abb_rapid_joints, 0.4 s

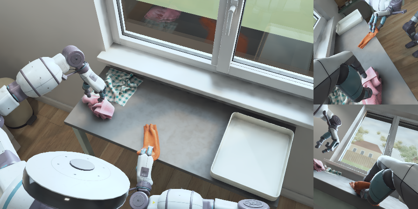R joints 86 34 -110 131 -53 -92 106, 549 64 37, 78 31 -54, 56 2 83, 3, tips 22 40 152, 30 63 155, 6 63 154. L joints 100 67 -63 98 101 -84 -55, 680 407 132, -3 24 -97, -13 96 24, 19, tips 21 -31 153, 23 -86 154, 9 -54 93. Torso joints 368. Base. Camera -31 -322 1315, 53 29 -80, 42 -91 -4
T_ROB_R: MoveAbsJ [86.4,34.0,-110.3,131.4,-52.6,-91.6,106.0], vmax, fine, tool0;
T_ROB_R: g_MoveTo 2.7;
T_ROB_R: Set_thumb [21.8,39.6,152.4];
T_ROB_R: Set_index [29.6,62.5,154.7];
T_ROB_R: Set_middle [6.0,62.9,154.1];
T_ROB_L: MoveAbsJ [99.8,67.3,-63.1,97.6,101.1,-83.9,-54.5], vmax, fine, tool0;
T_ROB_L: g_MoveTo 18.9;
T_ROB_L: Set_thumb [21.4,-30.5,153.5];
T_ROB_L: Set_index [22.7,-85.5,154.5];
T_ROB_L: Set_middle [8.8,-54.1,92.6];
Set_torso [367.7];
Set_base [0.0,0.0,0.0];

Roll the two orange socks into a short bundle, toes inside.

T_ROB_R: MoveAbsJ [95.9,37.5,-102.1,136.9,-21.9,-80.4,104.2], vmax, fine, tool0;
T_ROB_R: g_MoveTo 0.0;
T_ROB_R: Set_thumb [22.6,51.5,149.1];
T_ROB_R: Set_index [28.9,50.9,150.0];
T_ROB_R: Set_middle [6.5,58.6,151.8];
T_ROB_L: Set_thumb [21.6,-30.2,153.0];
T_ROB_L: Set_index [22.5,-85.8,154.5];
T_ROB_L: Set_middle [8.0,-54.3,92.5];
